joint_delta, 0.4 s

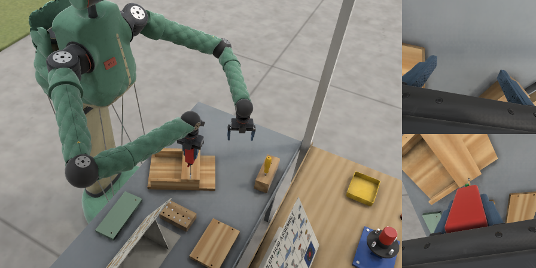R joints 83 45 -96 120 -100 82 -23, 642 -129 262, 0 1 -100, 99 15 0, 42. L joints 53 43 -68 102 63 -90 -8, 749 202 132, 0 0 -100, 88 48 0, 110. Torso joints 850. Base. Camera 1259 -1173 1612, -34 62 -71, 87 49 2

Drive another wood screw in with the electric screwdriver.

R495500499497495497498490 L500500500499500500500500 B500500500
